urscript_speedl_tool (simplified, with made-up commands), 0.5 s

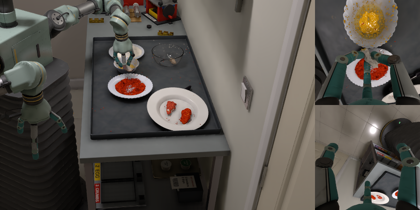R -348 879 1016, 0 100 0, -6 0 100, 142, tips 0 -82 147, 71 41 147, -71 41 147. L -124 1020 1725, 6 100 7, 81 -9 58, 17, tips 0 17 147, 15 -9 147, -13 -8 146. Base. Camera 1108, 2 59 81, 100 -3 0

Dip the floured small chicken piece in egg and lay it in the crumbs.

right: speedl(in_tool([0.001, -0.001, 0.000, 0.00, 0.00, 0.00]), a=5)
right: rq_move(0)
right: set_thumb([0.000, 0.000, 0.000])
right: set_index([0.000, 0.000, 0.000])
right: set_middle([0.000, 0.000, 0.000])
left: speedl(in_tool([-0.114, -0.082, 0.068, 0.12, -0.05, 0.64]), a=5)
left: rq_move(251)
left: set_thumb([0.000, 0.000, 0.000])
left: set_index([0.000, 0.000, 0.000])
left: set_middle([0.000, 0.000, 0.000])
set_base([0.000, 0.000, 0.000])
